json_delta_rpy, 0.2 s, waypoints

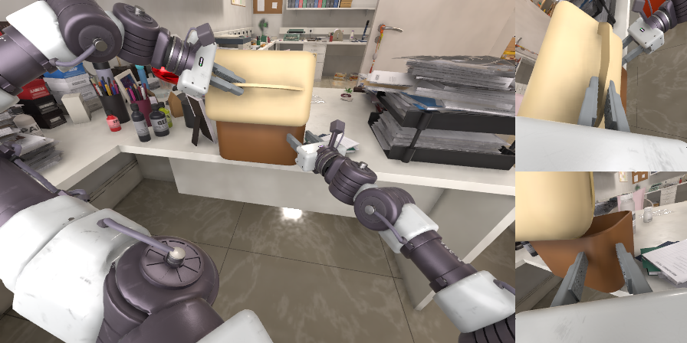R 503 470 102, 24 97 0, 97 -24 0, 48. L 362 521 239, 86 -18 -48, -50 -44 -75, 12. Camera 101 76 372, 45 67 -58, 83 -56 0

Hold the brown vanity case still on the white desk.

{"right": {"position": {"x": -0.3, "y": 1.0, "z": -0.1}, "rotation": {"roll": -0.1, "pitch": 0.0, "yaw": 0.1}}, "left": {"position": {"x": -15.2, "y": -16.4, "z": -18.3}, "rotation": {"roll": 4.4, "pitch": -3.5, "yaw": -0.6}, "grip": 0.08}}
